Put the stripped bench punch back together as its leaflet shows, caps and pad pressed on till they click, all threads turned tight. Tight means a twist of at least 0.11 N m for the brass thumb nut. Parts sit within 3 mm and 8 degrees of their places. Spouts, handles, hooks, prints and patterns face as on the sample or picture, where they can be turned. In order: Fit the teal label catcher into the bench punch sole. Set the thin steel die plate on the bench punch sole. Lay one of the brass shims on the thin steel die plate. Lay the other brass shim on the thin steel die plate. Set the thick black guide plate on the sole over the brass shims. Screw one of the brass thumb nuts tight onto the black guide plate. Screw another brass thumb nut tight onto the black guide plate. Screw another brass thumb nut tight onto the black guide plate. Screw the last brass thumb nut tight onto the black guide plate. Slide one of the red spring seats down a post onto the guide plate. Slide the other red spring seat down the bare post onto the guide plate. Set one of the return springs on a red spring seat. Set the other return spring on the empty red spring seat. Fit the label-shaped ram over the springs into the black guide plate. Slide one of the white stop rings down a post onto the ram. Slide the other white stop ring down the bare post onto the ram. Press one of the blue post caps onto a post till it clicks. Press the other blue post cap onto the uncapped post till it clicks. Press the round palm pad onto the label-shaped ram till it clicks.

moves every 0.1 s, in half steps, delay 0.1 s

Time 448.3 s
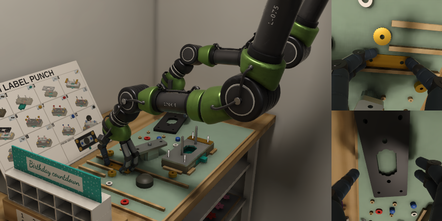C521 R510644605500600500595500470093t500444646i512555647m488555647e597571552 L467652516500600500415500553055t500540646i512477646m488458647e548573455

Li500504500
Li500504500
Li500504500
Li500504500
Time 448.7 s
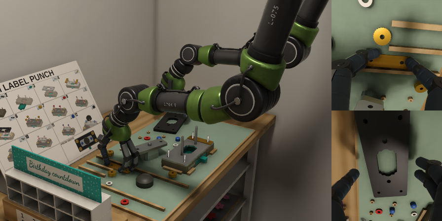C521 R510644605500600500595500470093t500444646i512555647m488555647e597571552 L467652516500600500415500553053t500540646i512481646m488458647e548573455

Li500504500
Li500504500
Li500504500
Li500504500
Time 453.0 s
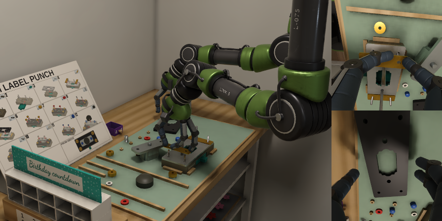C521 R510644605500600500595500470093t500444646i512555647m488555647e597571552 L510636518501600500415500553040t500535645i512502642m488453647e568575434

L498516501
L502518499500500500500
L501524497
L501530497
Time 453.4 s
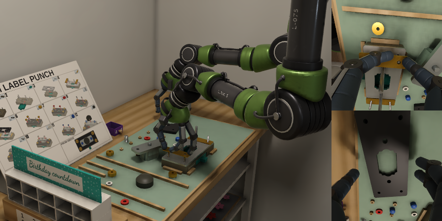C521 R510644605500600500595500470093t500444646i512555647m488555647e597571552 L510639518501600499416501554040t500535645i512502642m488453647e568575435

L501530497
L500524500
L502514499
hold
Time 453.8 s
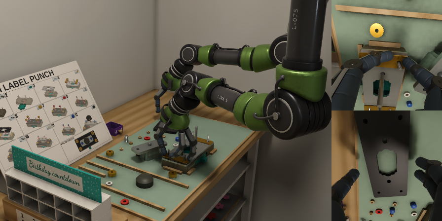C521 R510644605500600500595500470093t500444646i512555647m488555647e597571552 L509644518501600499416501553040t500535645i512502642m488453647e567575435

hold
hold
Lt500488497i500499500
L502500499t500495499i500488504m500513499
Lt500507501i500465507m500504500
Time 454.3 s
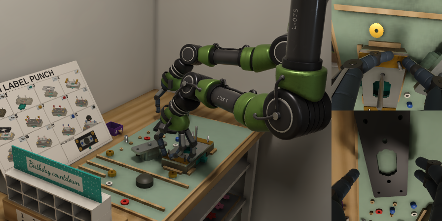C521 R510644605500600500595500470093t500444646i512555647m488555647e597571552 L509644518501600499416501554040t500534645i512501642m488453647e567575435

Lt500515501i500458505m500498500
Lt500516501i500461501m500495500
Lt500513500i500469498
Lt500505500i500477497
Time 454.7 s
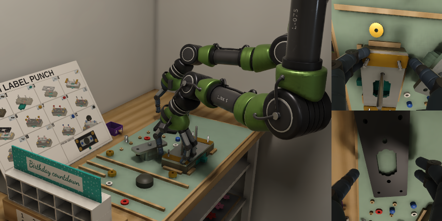C521 R510644605500600500595500470093t500444646i512555647m488555647e597571552 L509644518501600499416501554076t500549646i512459648m488451647e567575435

Lt500501500i500484497m500499500
Li500499500
Li500506501
hold
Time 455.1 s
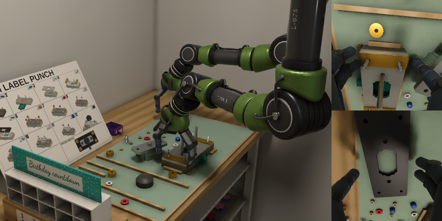C521 R510644605500600500595500470093t500444646i512555647m488555647e597571552 L510644518501600499416501553088t500552646i512444646m488450647e567575435

hold
Li500502500
L503498498
L507498496
L509498495
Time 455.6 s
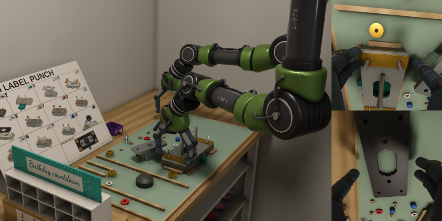C521 R510644605500600500595500470093t500444646i512555647m488555647e597571552 L510644518501600499416501553085t500552646i512449646m488450647e567575435

L510500494
hold
hold
hold
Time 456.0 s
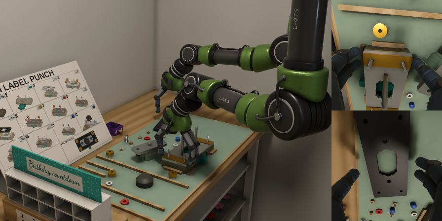C521 R510644605500600500595500470093t500444646i512555647m488555647e597571552 L511644517501600499416501554085t500552646i512449646m488450647e568575434

hold
R502510496 L501490497
R502520496 L501482497
R502532496 L501476497
R501534497 L500474500t500497499i500505500m500503499
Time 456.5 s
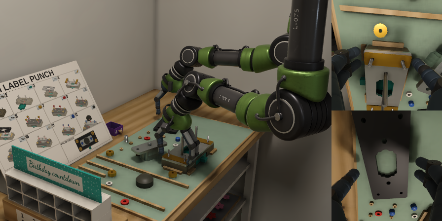C521 R510647605500600500595500470093t500444646i512555647m488555647e597571552 L511643517501600499416501553085t500552646i512449646m488450647e568575434

R502532499 L498468497t500489499i500512500m500511499
R502526499t500504500i500496500m500496500 L494462494t500489500i500512500m500512500
Ri500495500 L492456491t500488500i500512500m500513500
Rt500504500i500495500m500496500 L490454487t500488500i500512500m500512500
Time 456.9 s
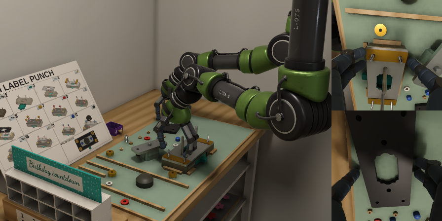C521 R510652605500600500595500470090t500446646i512553647m488553647e596570553 L510637517501600499415501553064t500542645i512460646m488460646e568575433

Rt500504500i500495500m500495500 L478460479t500488500i500512500m500512500
Rt500505500i500495500 L464470468t500488500i500512500m500512500
Rt500499500i500499500m500495500 L456478462t500496500i500503500m500503500
Rt500499500m500495500 L452482459t500485496i500511498m500511498
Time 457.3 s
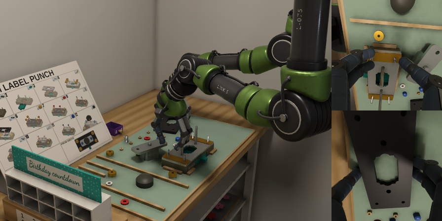C521 R510652604500600500595500470084t500449646i512549646m488550647e596570553 L506631513501600500416501554036t500527645i512474647m488474646e569575433

R502500499t500506500i500495500 L456486462501500502500t500498500i500501500m500501500
Rt500522499i500484500m500485500 L459488464t500488497i500510498m500510498
Rt500536494i500473497m500474498 L461490467t500503502i500500501m500500501
Rt500538492i500469496m500470496 L465492470t500494498i500506499m500505499
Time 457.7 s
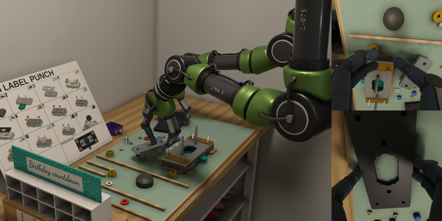C521 R510652604500600500595500470081t500451646i512549646m488549646e596570553 L498629507501600500416501554020t500518644i512481645m488481645e571575434

Rt500538491i500467495m500468495 L475498478t500505502i500497501m500497501
Ri500466495m500467495 L486506485
L493514492
L497516495
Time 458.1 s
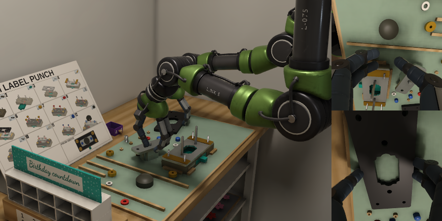C521 R510652604501600500595499470079t500453645i512549646m488549646e595570554 L494629503501600500416500554025t500522645i512479646m488479646e571575435

hold
hold
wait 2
R501494497
R501486497
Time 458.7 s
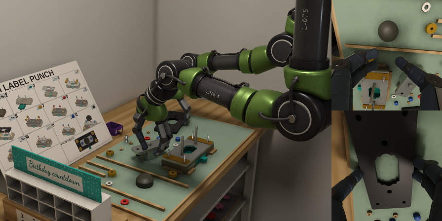C521 R510652604501600500595499470079t500453645i512549646m488549646e595570554 L493631503500600500416500554027t500523646i512479646m488478646e571575435

R502472499
R500454500
R502432499
R502408499
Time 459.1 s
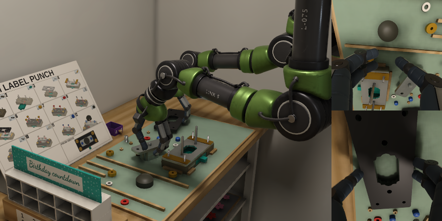C521 R510649604500600500595500470079t500453645i512549646m488549646e597571553 L493631503500600500416500554027t500523646i512479646m488478646e572575435

R501392497
R501388497500496500500
R502400492499482498500
R504418484499464498500
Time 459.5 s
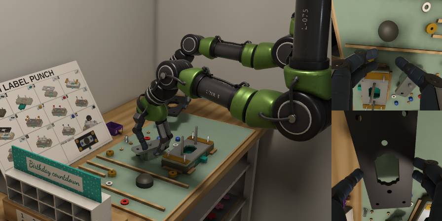C521 R510633604500600500595500470079t500453645i512549646m488549646e599572551 L493631503500600500416500553027t500523646i512479646m488478646e572575435

R505446478500448500500
R506470475500440500500
R506486475500436500500
R505492474500434500500
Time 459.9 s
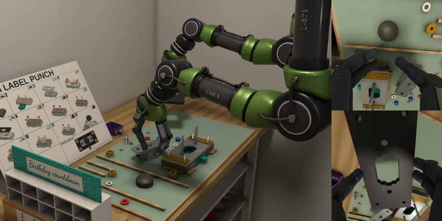C521 R511623601500600500600500495079t500453645i512549646m488549646e599572551 L493631503500600500416500553027t500523646i512479646m488478646e572575435

R507494473500434500500
R506494471500434500500
R507494473500434500500
R505494474498434501500
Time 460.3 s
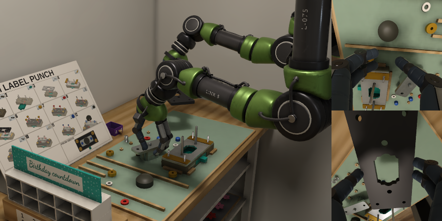C521 R511622597500600501594500534079t500453645i512549646m488549646e598571553 L493631503500600500416500553027t500523646i512479646m488478646e572575435

R505492474498434501500
R505492474500436500500
R507494473499436498500
R507494473499434498500
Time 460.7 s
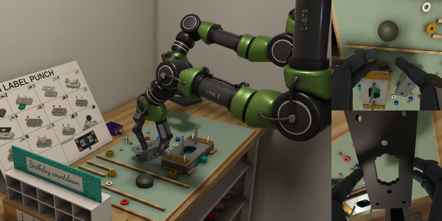C521 R512621593500600500574500567079t500453645i512549646m488549646e596570554 L493631503500600500416500553027t500523646i512479646m488478646e572575435

R506492471499434498500
R506492471500434500500
R507492473500436500500
R507492473501436502500
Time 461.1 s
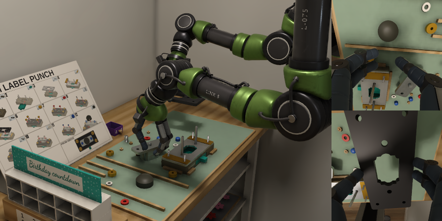C521 R513621588500600500543500590079t500453645i512549646m488549646e592569556 L493631503500600500416500553027t500523646i512479646m488478646e572575435

R507494473504440507500
R508494471508446514500
R508494471514452519500
R510494470517456525500
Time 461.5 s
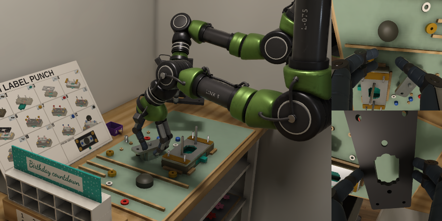C521 R513620584496600502508498600079t500453645i512549646m488549646e591569555 L493631503500600500416500553027t500523646i512479646m488478646e572575435

R510492470521456527500
R510494470523454526500
R510494470526448524500
R510494470530444522500
